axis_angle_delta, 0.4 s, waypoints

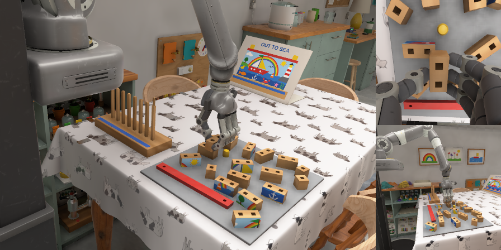R 540 -63 98, 1 -2 -100, 3 -100 2, 24, tips 0 -24 175, 30 22 178, 0 23 177, -30 24 178. Base. Camera -275 -646 612, 68 59 -43, 68 -73 8

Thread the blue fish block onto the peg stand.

position: 0.3 9.7 6.2; rotation: -0.03 0.01 1.00 18.5; gripper: 1.0; thumb: 0.0 1.6 -0.6; index: 0.0 -1.1 -0.4; middle: 0.0 -0.9 -0.3; ring: 0.0 -1.0 -0.3
base: 0.0 0.0 0.0
